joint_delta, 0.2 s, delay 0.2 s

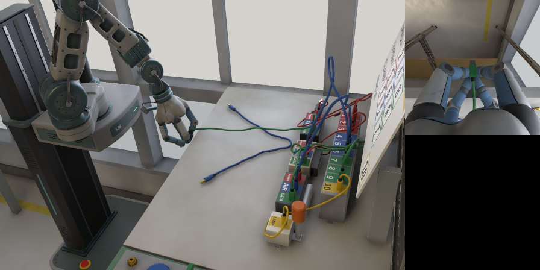R joints 64 -115 17 139 14 11 2, 388 41 833, 31 0 -95, 67 71 22, 6, tips 0 -17 155, 19 0 157, 0 8 152, -8 0 151. Torso joints 578. Base. Camera 938 -900 1634, -37 72 -59, 92 38 -12

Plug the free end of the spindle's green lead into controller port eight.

R498476401507536575490494t500523485i462500472m500474479r524500481
